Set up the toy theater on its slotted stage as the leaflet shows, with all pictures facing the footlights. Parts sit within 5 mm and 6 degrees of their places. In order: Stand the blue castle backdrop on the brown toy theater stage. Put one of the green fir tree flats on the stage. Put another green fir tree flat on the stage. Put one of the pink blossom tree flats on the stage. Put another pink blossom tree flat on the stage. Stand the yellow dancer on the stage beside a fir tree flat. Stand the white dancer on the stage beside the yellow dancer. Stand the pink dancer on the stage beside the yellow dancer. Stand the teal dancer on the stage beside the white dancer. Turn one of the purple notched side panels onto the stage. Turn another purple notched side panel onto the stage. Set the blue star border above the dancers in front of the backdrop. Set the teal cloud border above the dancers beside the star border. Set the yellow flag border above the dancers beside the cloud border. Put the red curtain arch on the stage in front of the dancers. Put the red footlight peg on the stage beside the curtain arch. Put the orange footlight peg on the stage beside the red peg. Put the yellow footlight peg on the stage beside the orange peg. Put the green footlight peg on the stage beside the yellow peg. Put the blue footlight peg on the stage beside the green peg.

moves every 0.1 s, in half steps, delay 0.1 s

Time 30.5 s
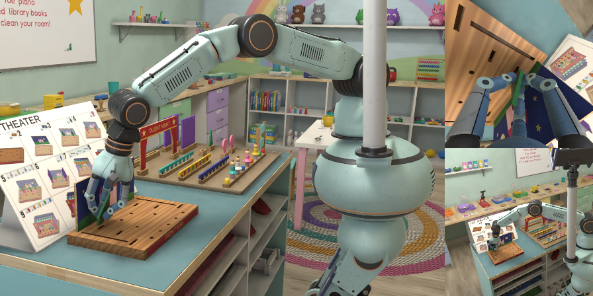C514 R429601501473596498409475533003t500487647i506505646m494505646e515503541

R496502500497502481500
R496504498496502483500
R498502499498500490500
R500500500500500496500
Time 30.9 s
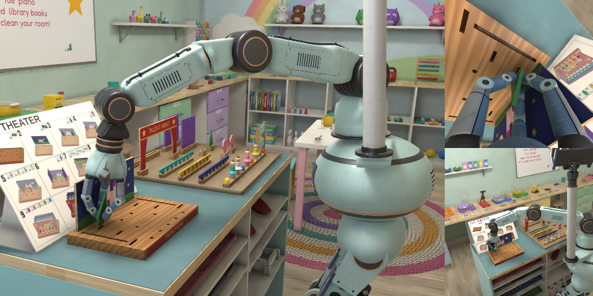C514 R429602501485599497407487534003t500487647i506505646m494505646e512512541

hold
R500502500
hold
R499504502494502499500
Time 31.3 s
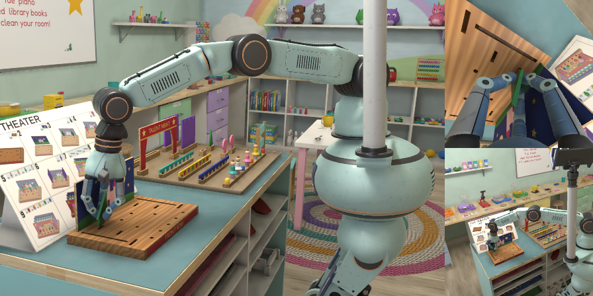C514 R429602501486599497407488534003t500487647i506505646m494505646e512514541

R499506502488502497500
R498506504492502499500
R500506500
R501504498
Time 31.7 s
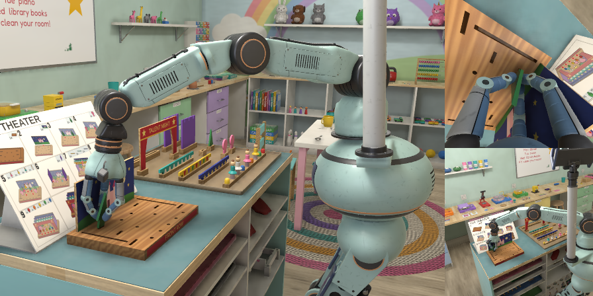C514 R428603502486599492407490536003t500487647i506505646m494505646e511514543

R500504500
R499504502
R500504500
hold
